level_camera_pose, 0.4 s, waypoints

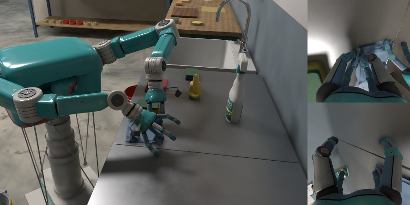R 57 604 804, 79 58 -18, -24 58 78, 118, tips 0 -66 123, 65 0 124, 0 65 124, -66 0 123. L 22 631 947, 4 92 -38, 67 -31 -67, 2, tips 0 6 123, 9 0 124, 0 -10 122, -8 0 123. Camera 653, 1 50 87, 100 -2 0
R514651451579558482476558578118t500500500i500500500m500500500r500500500 L506658487504592462567469433002t500500500i500500500m500500500r500500500

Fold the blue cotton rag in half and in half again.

R514652451579558482476558578125i504500498m500507498 L506657487504592462567469432092t500554501i551500499m500446501r447500501
